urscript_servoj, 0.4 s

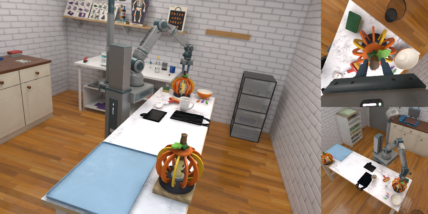R joints 20 30 -13 96 8 54 95, 518 -259 234, 0 0 -100, 76 -65 0, 38. Torso joints 567. Base. Camera -1508 -1006 738, 84 40 -38, 47 -88 11
servoj([0.3426, 0.5218, -0.2301, 1.6813, 0.1372, 0.9508, 1.6516])
rq_move(168)
set_torso([0.567])
set_base([0.000, 0.000, 0.0000])

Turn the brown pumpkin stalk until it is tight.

servoj([0.4781, 0.5120, -0.0473, 1.6820, 0.0275, 0.9424, 0.8936])
set_base([0.000, 0.000, -0.0001])
